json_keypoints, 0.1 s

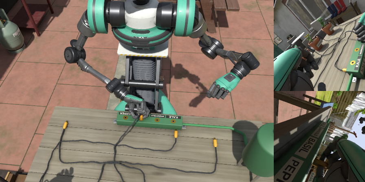R 464 28 60, 87 28 -40, -32 95 -2, 0, tips 17 39 103, 18 62 108, 6 45 63, -10 43 56, -22 42 51. L 403 346 197, 28 -30 -91, -60 68 -41, 18, tips 17 -24 106, 17 -70 108, 6 -43 74, -10 -40 66, -21 -39 60. Base. Camera 1066 112 1035, -62 -10 -78, -11 99 -4
{"right": {"points": [359.6, -6.0, 108.5, 467.5, 18.3, 60.7, 461.1, 37.2, 60.2], "thumb": [17.1, 39.2, 103.5], "index": [17.7, 62.2, 108.4], "middle": [6.5, 45.3, 62.9], "ring": [-9.9, 43.1, 55.8], "little": [-21.9, 41.7, 50.9]}, "left": {"points": [369.1, 382.6, 305.8, 391.4, 359.0, 188.8, 414.1, 333.4, 204.3], "thumb": [17.2, -24.0, 106.4], "index": [16.9, -69.7, 107.9], "middle": [6.3, -43.5, 74.4], "ring": [-9.9, -40.1, 66.3], "little": [-21.4, -39.3, 59.7]}, "base": [0.0, 0.0, 0.000]}

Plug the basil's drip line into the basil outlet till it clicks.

{"right": {"points": [356.7, -3.5, 110.7, 464.3, 21.2, 62.8, 458.0, 40.1, 62.5], "thumb": [18.1, 45.2, 99.5], "index": [19.7, 52.2, 104.4], "middle": [6.5, 44.4, 62.6], "ring": [-10.0, 43.3, 55.6], "little": [-21.4, 41.4, 50.9]}, "left": {"points": [367.9, 383.9, 305.0, 390.4, 360.2, 188.0, 413.3, 334.5, 203.7], "thumb": [17.2, -23.9, 106.4], "index": [16.5, -69.8, 107.9], "middle": [6.3, -44.0, 73.8], "ring": [-10.0, -40.9, 66.3], "little": [-21.0, -39.3, 59.0]}, "base": [0.0, 0.1, 0.000]}
